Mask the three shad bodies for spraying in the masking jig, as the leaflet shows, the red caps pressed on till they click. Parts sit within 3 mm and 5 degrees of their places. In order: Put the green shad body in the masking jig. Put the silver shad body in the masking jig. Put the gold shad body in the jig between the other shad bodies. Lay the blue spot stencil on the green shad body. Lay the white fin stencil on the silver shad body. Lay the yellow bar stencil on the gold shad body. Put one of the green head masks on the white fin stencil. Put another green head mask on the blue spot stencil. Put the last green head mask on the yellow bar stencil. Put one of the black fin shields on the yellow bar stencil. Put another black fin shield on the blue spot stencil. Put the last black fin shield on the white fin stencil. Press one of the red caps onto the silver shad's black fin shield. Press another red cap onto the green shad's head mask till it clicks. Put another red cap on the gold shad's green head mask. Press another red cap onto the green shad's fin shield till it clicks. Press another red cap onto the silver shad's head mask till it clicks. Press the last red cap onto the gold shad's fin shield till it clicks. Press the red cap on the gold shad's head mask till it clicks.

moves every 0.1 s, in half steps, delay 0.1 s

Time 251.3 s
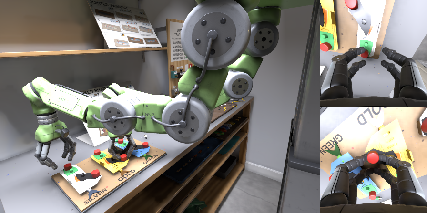C516 R452597418500600499406499466018t518482646i518517644m482506642r482494642e527550423 L401585393500600500449500414039t518528647i518472647m482473646r482527647e472534366

R504500502
R504496502
R504496502
R504496502
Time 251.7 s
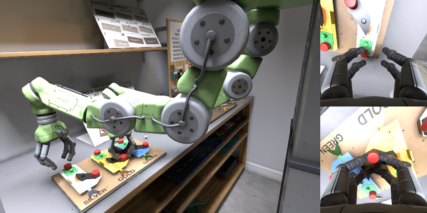C516 R452597418500600500406500466019t519482646i518517645m482506642r482494642e527550423 L401585393500600500449500414039t518528647i518472647m482473646r482527647e472534366

Rt500517493i500476490m500490495r500511495
hold
Rt500512495i500482492m500493496r500507496
Rt500504499i500493498m500497499r500503499
Rt500499500i500501500m500501500r500499500
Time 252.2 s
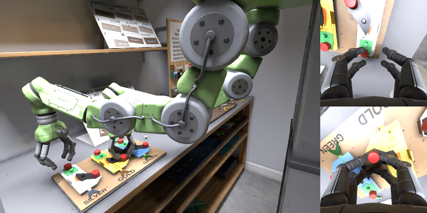C516 R452597418500600500406500466019t519483646i518518646m482506642r482494642e528550423 L401585393500600500449500414039t518528647i518472647m482473646r482527647e472534366

Rt500499500m500501500r500499500
Rt500498500i500501500m500502500r500498500
Rt500498500i500501500m500502500r500498500
Rt500494500i500505500m500508501r500492501
Rt500493500i500510500m500515503r500485503
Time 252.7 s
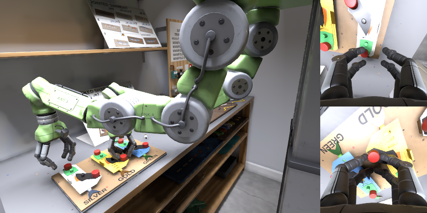C516 R452597418500600500406500466025t519480647i518521646m482509642r482492642e528550423 L401585393500600500449500414039t518528647i518472647m482473646r482527647e472534366

Rt500494500i500511500m500515503r500484503
Ri500507500m500512503r500488503
Rm500507502r500493502
Ri500500501m500504501r500496501
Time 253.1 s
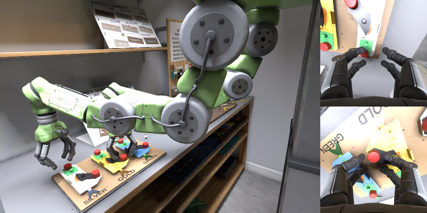C516 R452597418500600500406500466042t519473647i518531646m482524646r482476646e528550423 L401585393500600500449500414039t518528647i518472647m482473646r482527647e472534366

R503496500i500499501 L507496500
R503486500 L524488493
R504474499i500498500m500501500 L547478484
R513454501i500498500 L567468474
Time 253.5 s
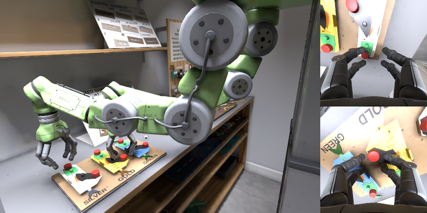C516 R452595418500600500406500466041t519473647i518530647m482527646r482473646e528550423 L404584392500600500449500414039t518528647i518472647m482473646r482527647e474535366

R524438500i500497500 L581464469
R551434503 L586462469
R577438504 L584462470
R592446508 L573466475
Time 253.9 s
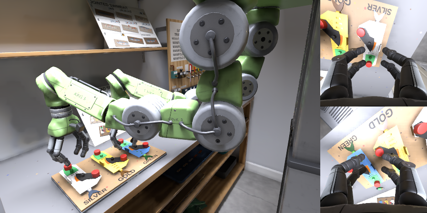C516 R459583418499600500406499466038t519473647i518528647m482527646r482473646e531547423 L419577386499600500449500414039t518528647i518472647m482473646r482527647e488535360

R595452509 L558474481
R585462506 L533486488e517502493
R567470504
R537484503
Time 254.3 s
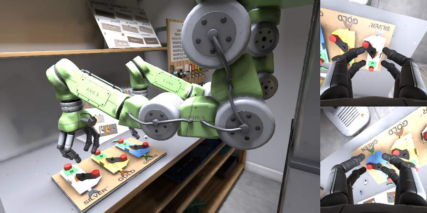C516 R477574419499600500406499466038t519473647i518527647m482527646r482473646e547541424 L429572383500600500449500414039t518528647i518472647m482473646r482527647e498534357

R514496502
hold
hold
R504498499
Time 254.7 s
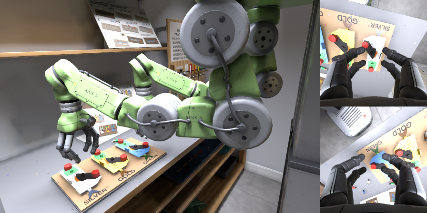C516 R479572420500600500406500466038t519473647i518527647m482527646r482473646e551538425 L429573383500600500449500414039t518528647i518472647m482473646r482527647e497534357

hold
L504498499
Re507488500
Re507488500
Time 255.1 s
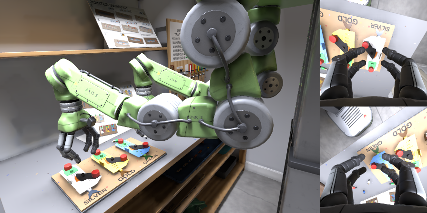C516 R480572420500600500406500466038t519473647i518527647m482527646r482473646e551538425 L429573382500600500449500414039t518528647i518472647m482473646r482527647e497534357

Re506488501 Le498502501
hold
hold
R502520513 L493510532
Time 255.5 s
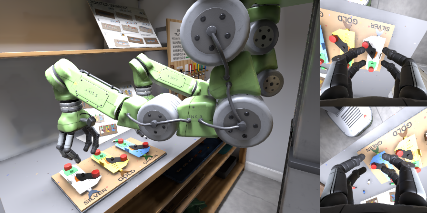C516 R480572420500600500406500466038t519473647i518527647m482527646r482473646e552536425 L429573382500600500449500414039t518528647i518472647m482473646r482527647e497535357

R503540528 L480520566
R501550536 L469528591
R500544534 L463532603e451496552
R501536526e507516507 L463534610
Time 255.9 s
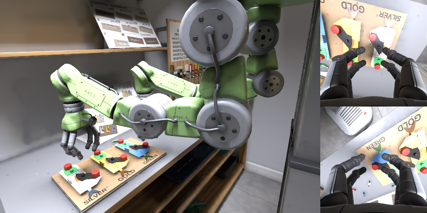C516 R480580425500600500406500466038t519473647i518527647m482527646r482473646e553541426 L424577396501600499449500414039t518528647i518473647m482473646r482527647e491535362

R503526518e508506504 L465534606e471498535
R503512508 L468534594
L476538576
L483538549
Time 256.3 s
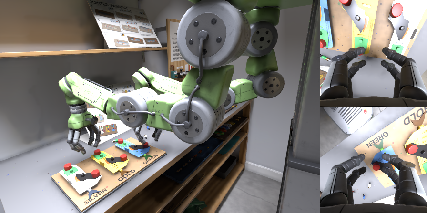C516 R479585428500600500406500466038t519473647i518527647m482527646r482473646e554543427 L417585417502600499449500414039t518528647i518473647m482473646r482527647e481533374

L493536525
L499520508
hold
hold
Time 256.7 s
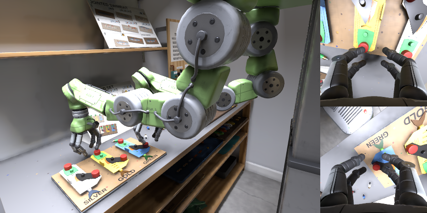C516 R479585428500600500406500466038t519473647i518527647m482527646r482473646e554543427 L415591422501600499449500414039t518528647i518473647m482473646r482527647e478534378

hold
hold
hold
L502500499
L499498498
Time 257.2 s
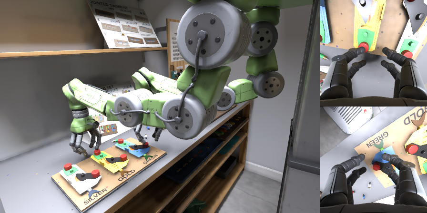C516 R479585428500600500406500466038t519473647i518527647m482527646r482473646e554543427 L415591422500600500449500414039t518528647i518473647m482473646r482527647e478535378

hold
L502498499
hold
hold
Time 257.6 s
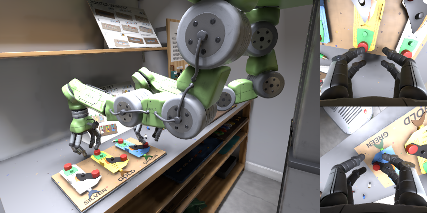C516 R479585428500600500406500466038t519473647i518527647m482527646r482473646e554543427 L414591421500600500449500414039t518528647i518473647m482473646r482527647e478535378

L503504500
L504512499
L504514499
L503516498
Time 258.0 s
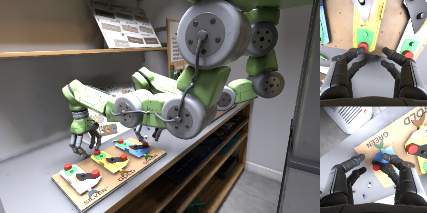C516 R480585428500600500406500466038t519473647i518527647m482527646r482473646e554543427 L415592422500600500449500414038t518528647i518473646m482473646r482527647e478535378

L502518499
Re498498501 L500518497i500498501e498516501
L500518497
L502516496
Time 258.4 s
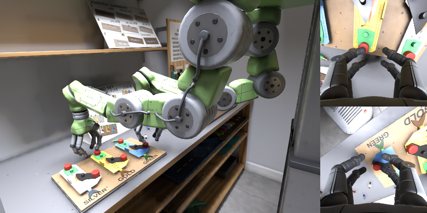C516 R480585428500600500406500466038t519473647i518527647m482527646r482473646e554543427 L415593422501600501449501414038t518528647i518474645m482473646r482527647e478536378

L502508496i500497503
L502500496
L502492496i500497504
L503488498
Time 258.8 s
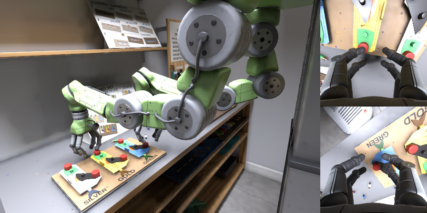C516 R479585428500600500406500466038t519473647i518527647m482527646r482473646e554543427 L415593422501600500449501414039t518528647i518473646m482473646r482527647e478536378

hold
Li500500499
Li500502498
hold
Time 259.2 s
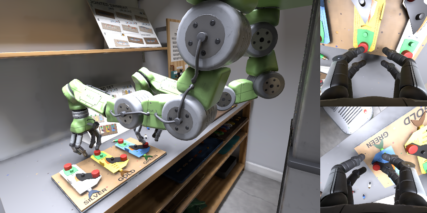C516 R480585428500600500406500466038t519473647i518527647m482527646r482473646e554543427 L415592421500600500449500414041t518528647i518471648m482473646r482527647e478536378

R503496500 L503496498
R503474500 L520482486
R503450500 L542468473
R502438499 L563454460
R503442498 L571446452
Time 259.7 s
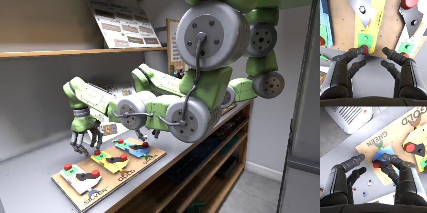C516 R479580428500600500406500466038t519473647i518527647m482527646r482473646e554540427 L418588419500600500449500414039t518528647i518473647m482473646r482527647e482536376

R503464498 L574444449
R503486500 L573446451
Re498496501 L563454458e546488468
L550464467e534494478
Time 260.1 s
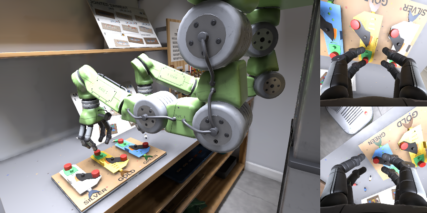C516 R480572428500600500406500466038t519473647i518527647m482527646r482473646e553535427 L433577409499600501449500414039t518528647i518473647m482473646r482527647e495535367

L529480482e515498490
hold
hold
L502498499
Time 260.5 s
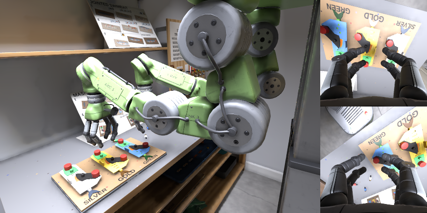C516 R480572428500600500406500466038t519473647i518527647m482527646r482473646e553534427 L439573405500600500449500414039t518528647i518473647m482473646r482527647e500534363

hold
hold
hold
hold
